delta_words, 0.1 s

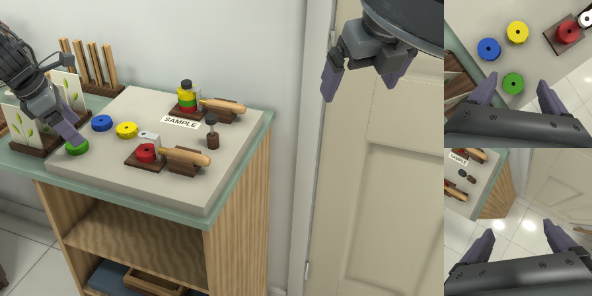R 194 366 609, -7 93 36, 97 -3 25, 94. L -350 562 798, 37 92 15, 37 0 -93, 76. Base. Camera 1514, -3 62 78, 100 5 0

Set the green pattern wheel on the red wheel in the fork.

R right 0 tipaway 0 L left 8 down 22 away 4 ccw 1
